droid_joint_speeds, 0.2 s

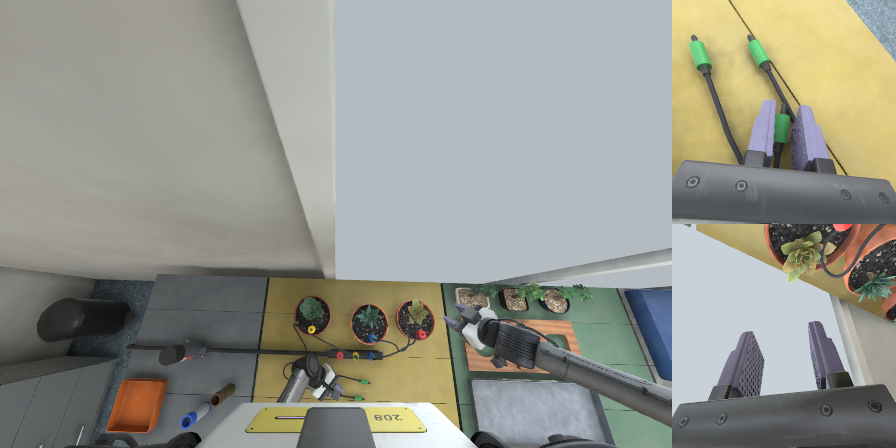R joints -39 81 -27 129 14 -29 34, 202 -357 301, 32 27 -91, -64 77 0, 44. L joints -27 -6 -14 57 38 -68 36, -59 -1 26, -54 -61 -58, -75 66 0, 18. Torso joints 719. Base. Head 0 69. Camera 216 0 1022, 36 0 -93, 0 -100 0

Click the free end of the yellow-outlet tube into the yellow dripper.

[0.00, 0.01, 0.00, 0.00, 0.00, 0.00, 0.00, 0.53, 0.01, 0.00, 0.00, 0.00, 0.00, 0.00, 0.00, 1.00, 0.000, 0.000, 0.000, 0.00, 0.00, 0.00]
